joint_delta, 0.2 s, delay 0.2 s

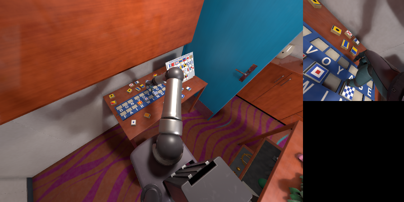R joints 38 74 20 64 25 15 -73, 686 -232 80, 2 -6 -100, 98 22 1, 45, tips 15 5 124, 15 87 125, 7 44 74, -10 41 65, -22 40 58. Torso joints 763. Base. Camera 7 116 900, 52 -29 -81, -48 -88 0

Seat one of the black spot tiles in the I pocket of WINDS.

R320528422401468488561499t500501500i500501500m500500500r500500501l500500501
